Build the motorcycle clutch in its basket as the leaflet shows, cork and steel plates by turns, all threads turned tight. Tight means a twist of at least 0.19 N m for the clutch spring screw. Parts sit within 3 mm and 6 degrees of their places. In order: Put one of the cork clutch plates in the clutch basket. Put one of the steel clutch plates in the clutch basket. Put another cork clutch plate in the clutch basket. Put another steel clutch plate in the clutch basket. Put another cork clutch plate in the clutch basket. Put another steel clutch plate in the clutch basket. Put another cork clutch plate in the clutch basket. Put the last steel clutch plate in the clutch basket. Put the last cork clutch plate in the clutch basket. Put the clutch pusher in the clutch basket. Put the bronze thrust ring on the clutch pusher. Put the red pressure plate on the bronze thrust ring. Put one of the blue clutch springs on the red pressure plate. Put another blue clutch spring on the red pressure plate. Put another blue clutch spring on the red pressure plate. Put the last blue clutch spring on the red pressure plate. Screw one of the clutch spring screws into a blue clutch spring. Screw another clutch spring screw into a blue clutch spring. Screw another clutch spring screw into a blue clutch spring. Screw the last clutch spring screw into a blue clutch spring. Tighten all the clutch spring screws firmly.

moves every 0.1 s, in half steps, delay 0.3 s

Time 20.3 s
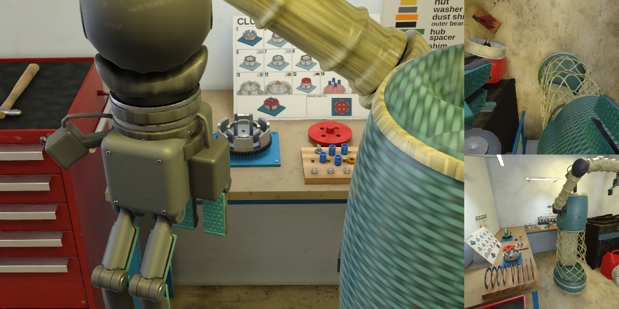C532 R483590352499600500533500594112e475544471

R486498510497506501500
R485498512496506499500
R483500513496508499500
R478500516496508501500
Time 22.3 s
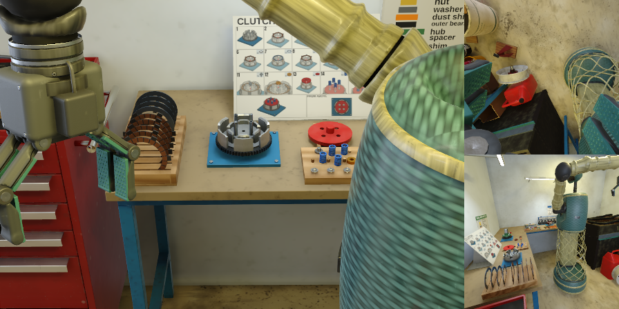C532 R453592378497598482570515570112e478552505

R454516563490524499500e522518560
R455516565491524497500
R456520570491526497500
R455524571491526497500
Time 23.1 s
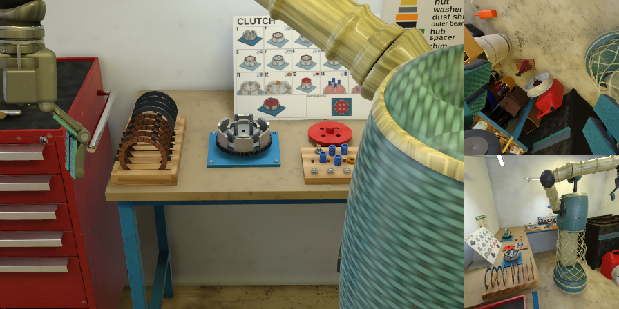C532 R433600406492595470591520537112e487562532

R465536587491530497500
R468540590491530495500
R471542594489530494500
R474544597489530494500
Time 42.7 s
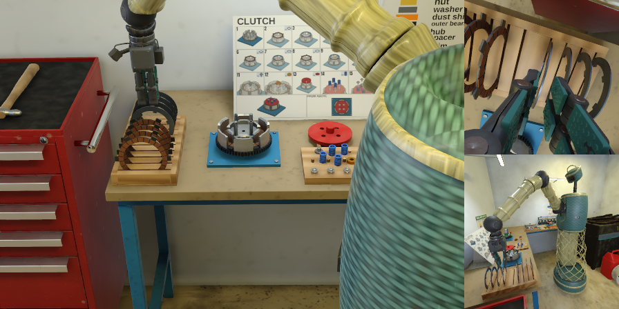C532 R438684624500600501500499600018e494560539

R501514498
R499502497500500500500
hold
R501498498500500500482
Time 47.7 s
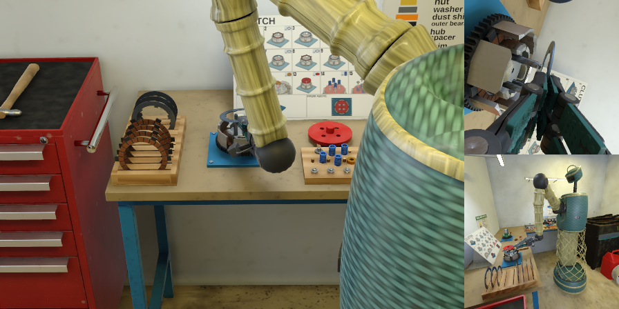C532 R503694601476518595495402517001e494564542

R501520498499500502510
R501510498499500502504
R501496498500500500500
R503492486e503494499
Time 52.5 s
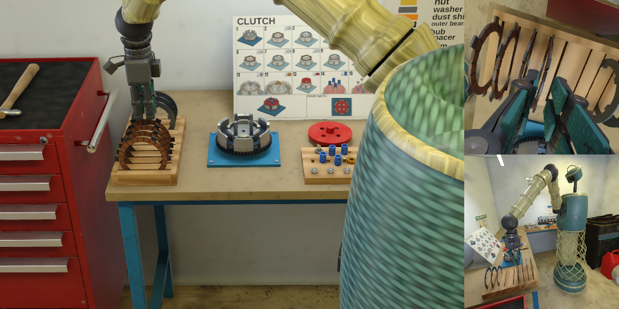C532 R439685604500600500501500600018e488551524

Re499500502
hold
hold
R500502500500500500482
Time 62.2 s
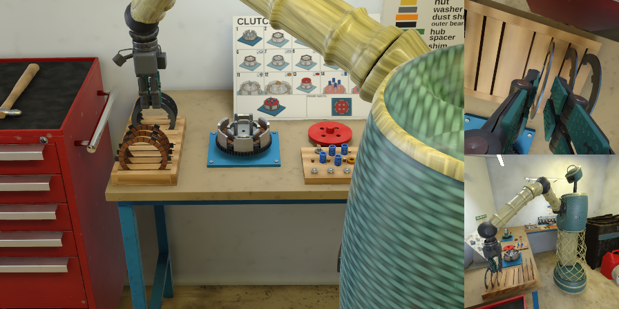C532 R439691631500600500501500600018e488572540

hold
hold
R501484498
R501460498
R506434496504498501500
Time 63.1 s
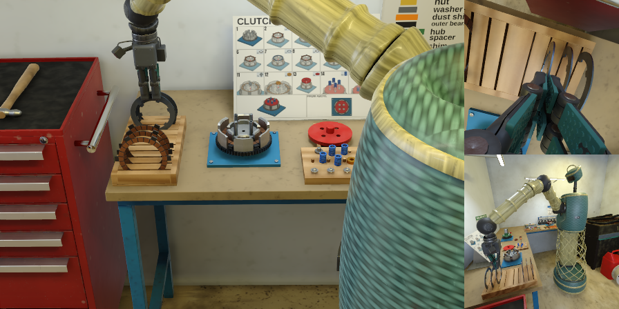C532 R439684631499600501500499600001e489566537

R556454472531494515500e544404445
R559474473532492513500
R562496472532492513500
R564512473530492512500
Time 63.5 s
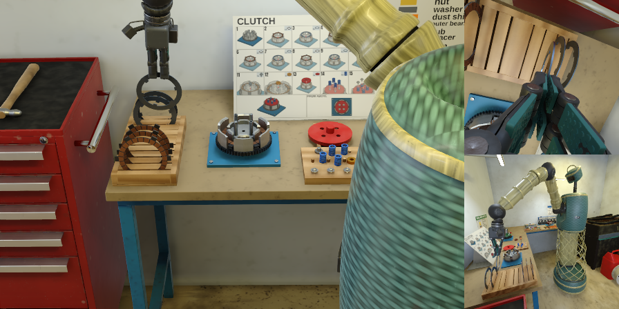C532 R448668627490598519497481598001e495544525

R564520473530490512500
R563522475532490513500
R562524472532492511500
R560526472534494507500
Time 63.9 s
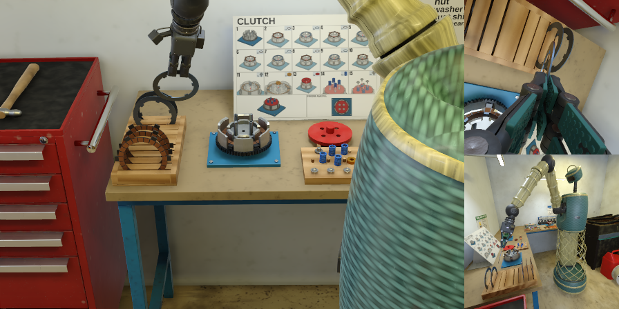C532 R461666621479589541495457590001e510527522

R556526470537496504500e533510540
R552526471537500502500e499520527
R549526472536502499500e468530515
R549526474537504497500e445540507
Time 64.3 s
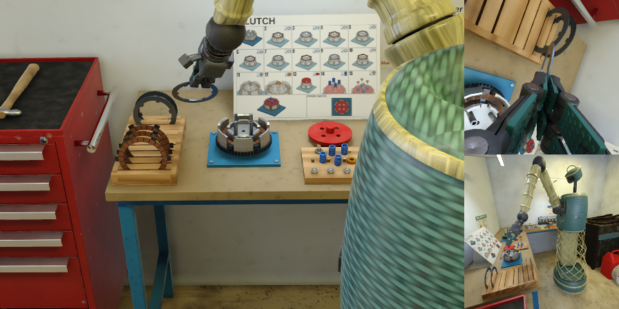C532 R475671615469574559494436577001e529523534

R549526474537504496500e427550503
R549528474537506496500e418564504
R546532475537506497500
R545540479536506499500
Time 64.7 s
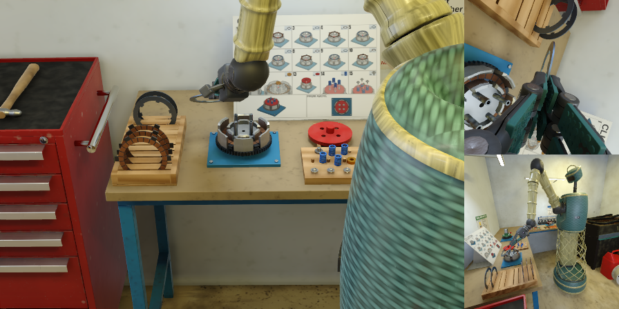C532 R486677608469555577494418556001e524529538

R543546485534506499500
R535542489528506499500
R526532492521504501500e460580518
R518520496513502500500
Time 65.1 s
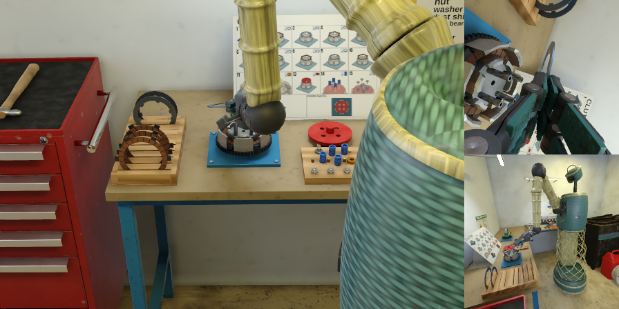C532 R497684603473533591494406533001e507545541

R509508497
R501500498502502501500
hold
hold
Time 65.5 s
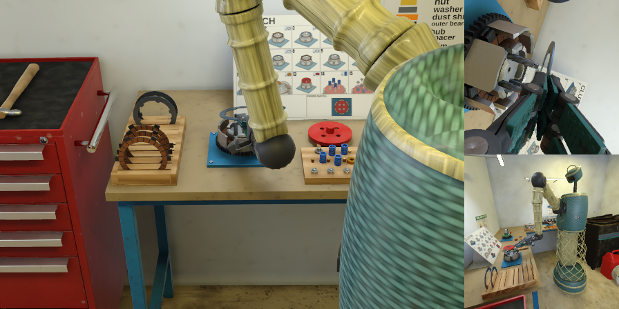C532 R503692601476518595495402517001e497562544

R500510500
R500522500
R501526498
R498524499
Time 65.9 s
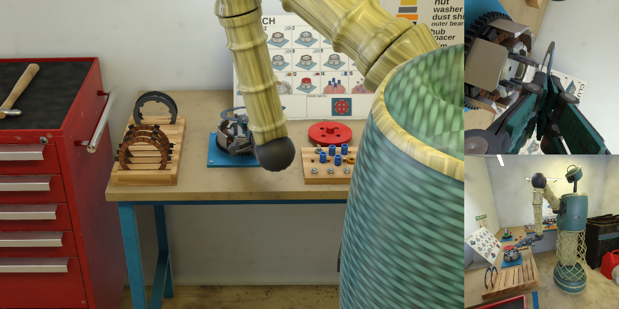C532 R503692601477517596495402517001e497563544

R501524498
R501520498499500502510e500522513
R499508497499500502504e505508510
R499496497500500500500
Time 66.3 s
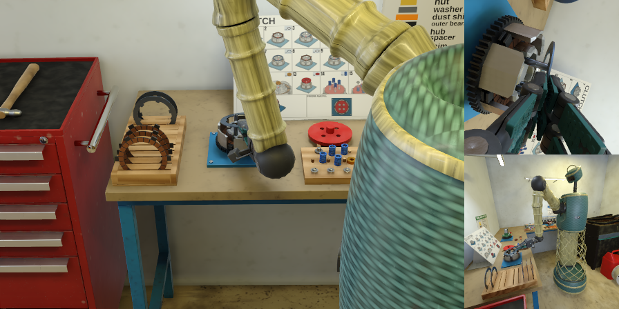C532 R503697601477517596495402517001e495569546

R502498488
R506500475
R509500467
R508498469
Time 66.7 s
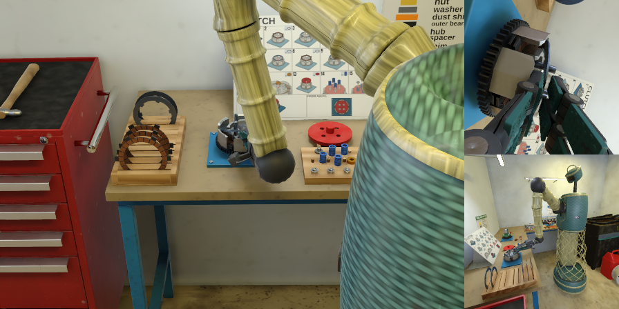C532 R503699600477517596496402517009e495571547

R504498480
hold
hold
hold
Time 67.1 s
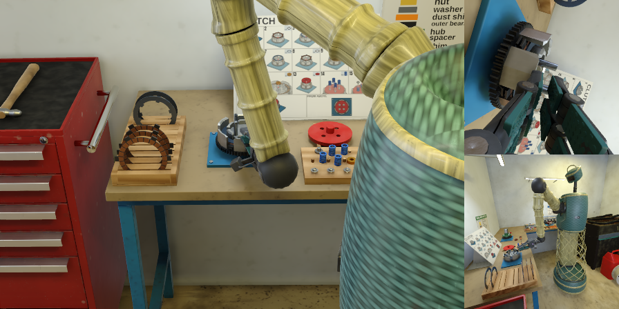C532 R505699595477517596496402517010e493571546

R491480497492502499508
R479462493482502498500
R469452492473500499500e557390481
R461452491468496502500e575382485
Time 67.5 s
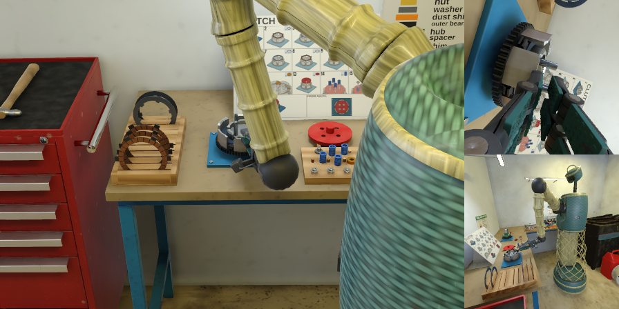C532 R505699594477517596496402517010e493571545

R453464497466492506500e580398493
R447476501468488508500e582424506
R446484505469484511500e585440516
R446482503468482513500e590450521
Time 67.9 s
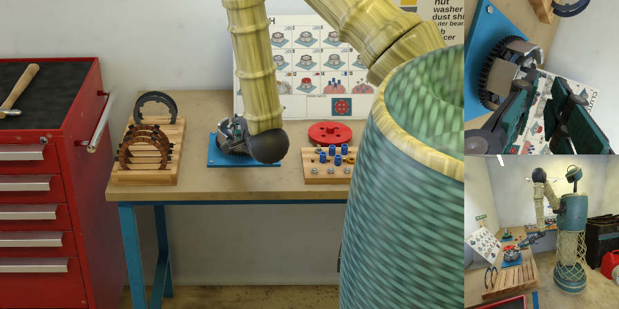C532 R499691593477532592495405532018e504550542

R445482501466484512500e591458524
R443482500467486510500e589466525
R440484503466488508500e576474519
R437484504463490504500e558478509
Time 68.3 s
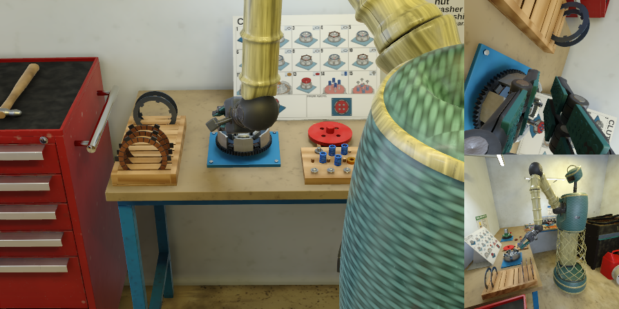C532 R486686593464553577497417556018e522536544

R435484504463494498500e528478492
R436482502464498494500
R437484500466502489500
R441486501468506483500
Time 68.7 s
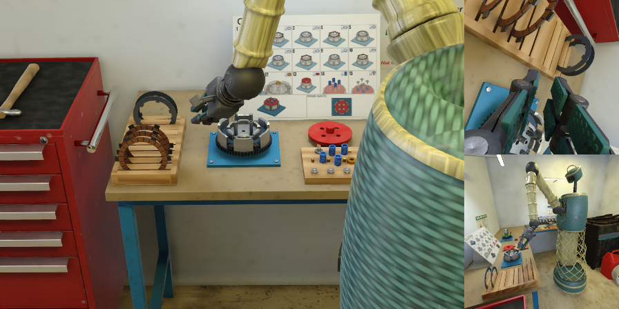C532 R473682594454568557496434575018e537529547

R445488501471510480500
R449488500473510479500
R453490501474510477500
R453490501474512477500
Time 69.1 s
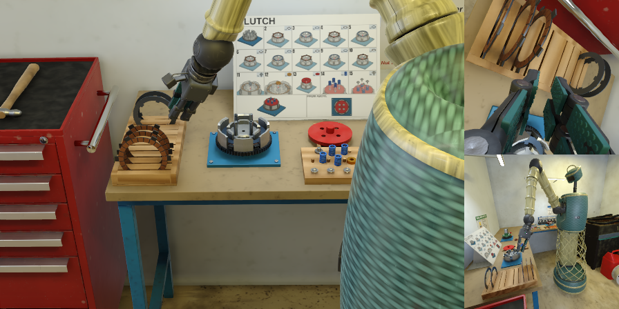C532 R460679595462584538492456590018e528525537

R453492501475512475500
R453494501477510475500
R458502501478510478500e433562480
R468514500478510482500e448562499
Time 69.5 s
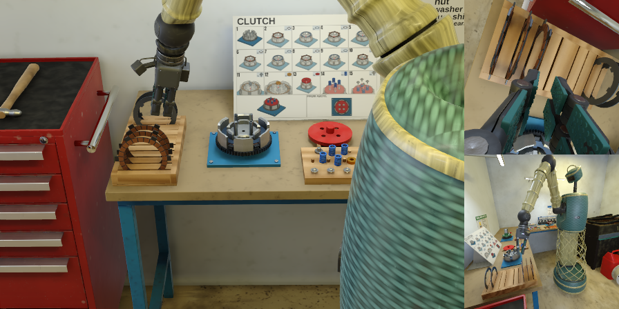C532 R449677596480595522494476597018e504530518

R481528500483506488500
R494536500489502494500
R500524500
R501506498497500501500
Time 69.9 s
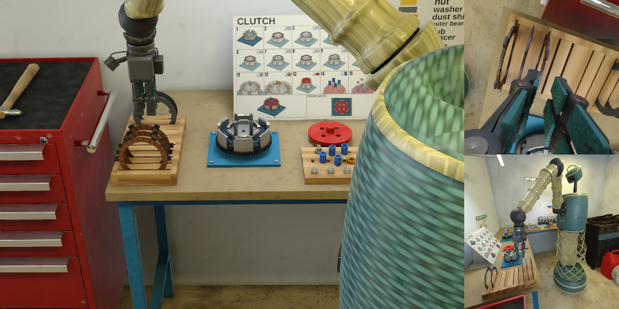C532 R440678596498600506500494600018e488543513

hold
hold
R498516499
R498530499
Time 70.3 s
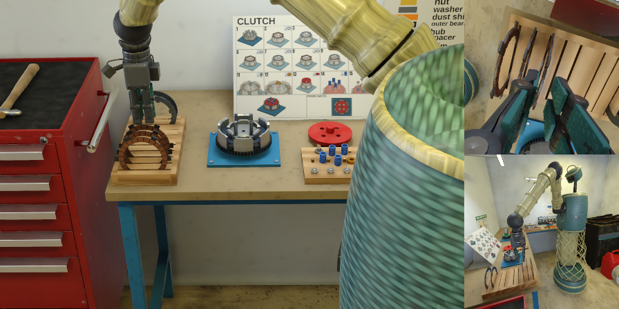C532 R439683596500600500500500600018e486548516

R498534499
R496526499
hold
R501502498
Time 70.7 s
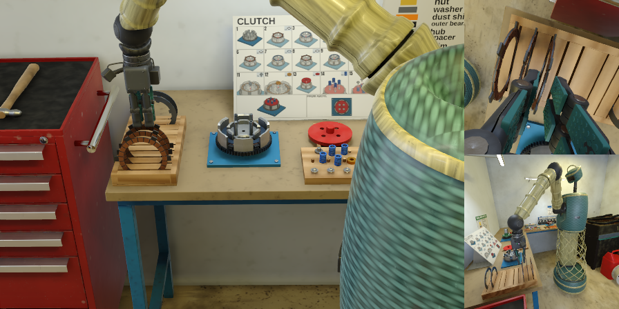C532 R439686596500600500500500600018e486550518

R501498498502500501482
hold
hold
hold
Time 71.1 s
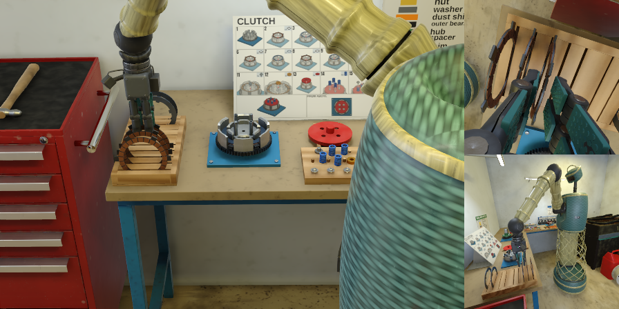C532 R438690596500600500500500600018e485552519

R500496500
R500474500
R503446499e509470480
R509424492505500504500
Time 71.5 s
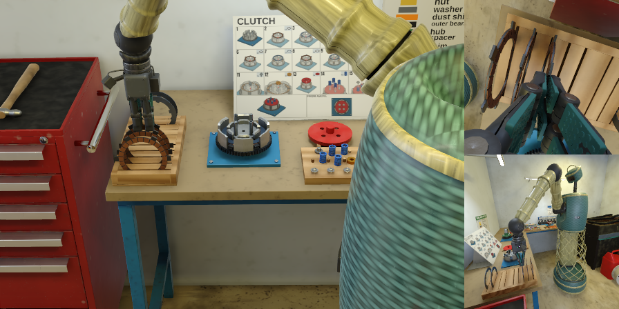C532 R438690596500600501500499600003e485552518

R520414485514498509500
R534422480521498513500
R544436477528498518500
R547452478530496518500
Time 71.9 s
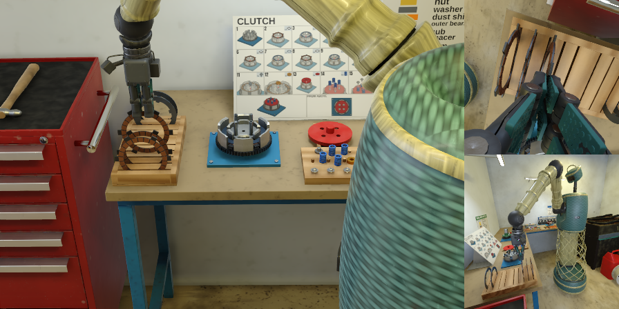C532 R439678595497600504500496600003e487545515

R550462483530496518500
R555484493529494520500
R561504501529492520500
R565518507528492518500
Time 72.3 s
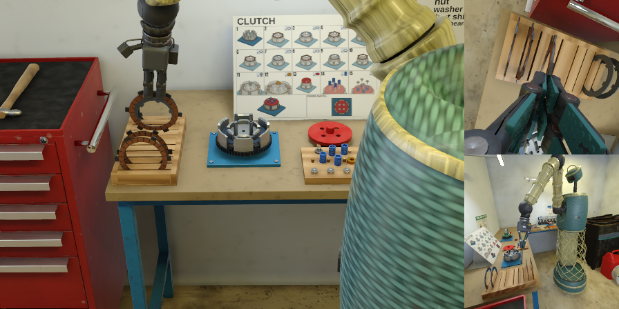C532 R449664591484596524500476597003e500526504

R566522509530490516500
R565524509531492515500
R565526509534496511500e572518589
R560528509536500506500e528528562
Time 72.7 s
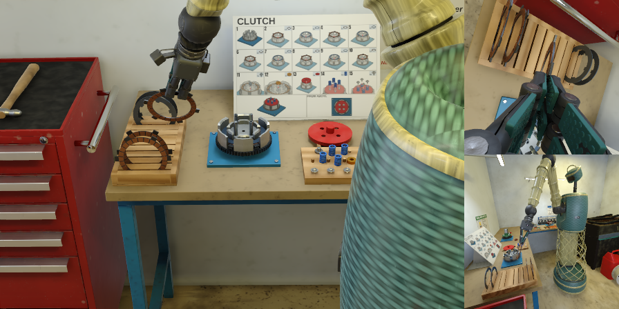C532 R462665591468585543499455589003e520515514

R555528512535504501500e478532528
R547526511535508497500
R539522509534512492500
R535522509534516488500
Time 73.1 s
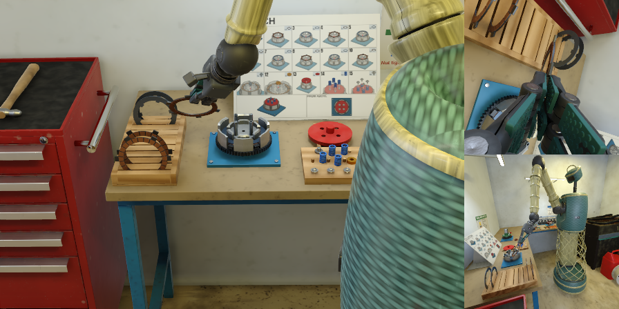C532 R476671593461568562501433575003e534518532

R533522509532518487500e384556457
R528522509532518487500e389562459
R528522509532520487500e393572460
R530528510532520487500e397584468
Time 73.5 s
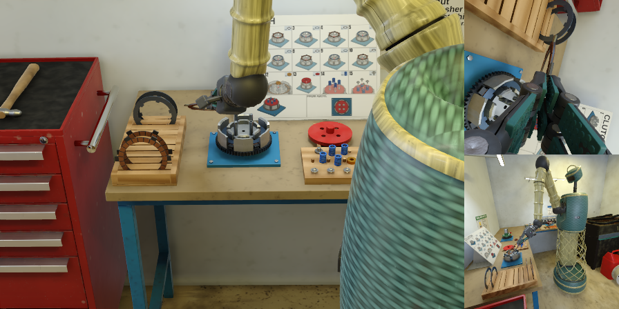C532 R484676595469555578502419558003e517527529

R532534511531520489500e406594479
R532540513528520492500e421598491
R532542513525518494500e434596497
R525532508520514496500e453578501
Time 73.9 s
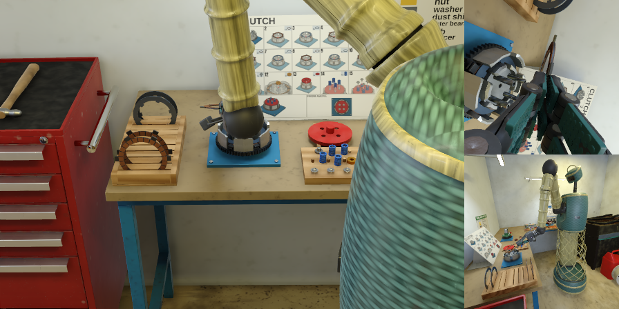C532 R492682598487534593501406535003e495542522

R518522504515510499500
R510510501507506498500
R504502499503502499500
hold
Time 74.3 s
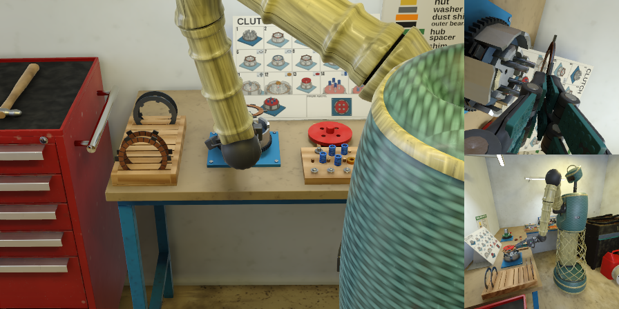C532 R498690600500518598500402518003e481561521

hold
R500512500
R501522498498500499500
R501526498
R500526500497500501500
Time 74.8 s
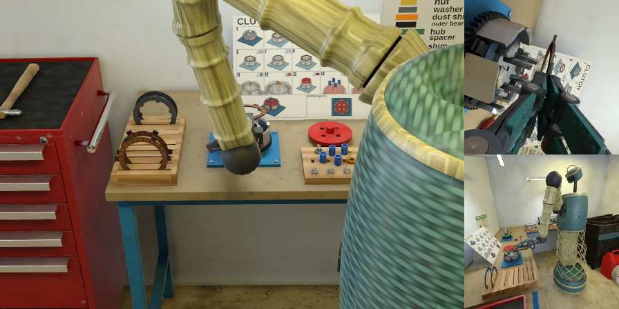C532 R499691600502516599500401516003e479565521

R500524500497500501500
R501522498498500499510
R501510498498500499504
R499498496
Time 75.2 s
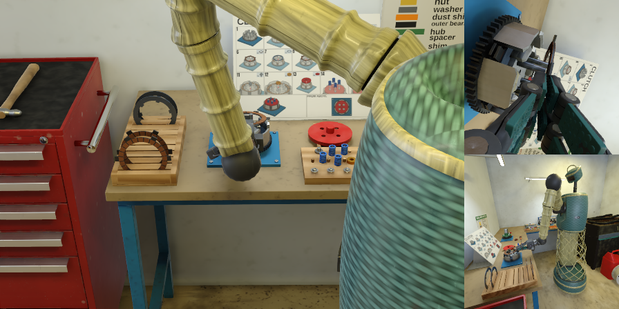C532 R499697600502517598500402517003e477570523

R500500487
R500500475
R499498466
R499498466e497498491
